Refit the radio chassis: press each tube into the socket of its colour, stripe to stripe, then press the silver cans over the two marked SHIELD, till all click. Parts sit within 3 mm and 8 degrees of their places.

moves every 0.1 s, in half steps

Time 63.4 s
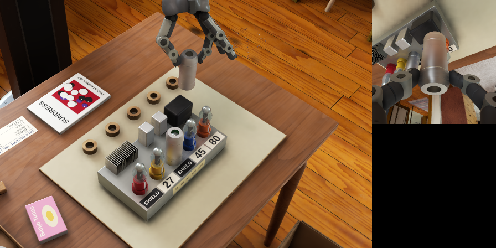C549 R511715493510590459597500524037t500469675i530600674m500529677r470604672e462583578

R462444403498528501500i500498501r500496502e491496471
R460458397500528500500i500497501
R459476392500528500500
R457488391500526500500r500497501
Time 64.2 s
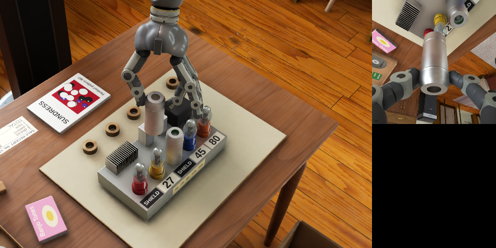C549 R492708445493591458599501484037t500469675i530595676m500529677r470596675e464592554

R458518401
R465528421499502498500e501538441
R482534455e508532464
R495534483e507522481
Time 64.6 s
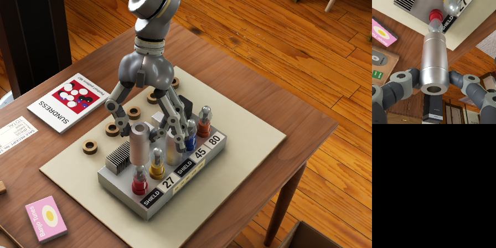C549 R486714430492591459598500481037t500469675i530595676m500529677r470595676e465601540

R499520498e503510495
R498506501e501502502
Re501498502
hold
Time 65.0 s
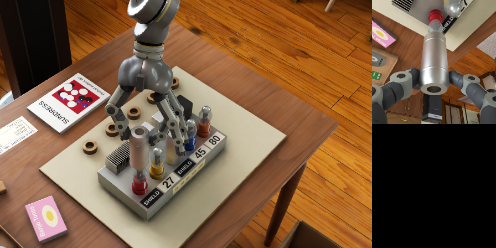C549 R486716430493591458598500482037t500469675i530595676m500529677r470595676e465602539

R501502502
R501514502
R500528500499500498500
R500548500
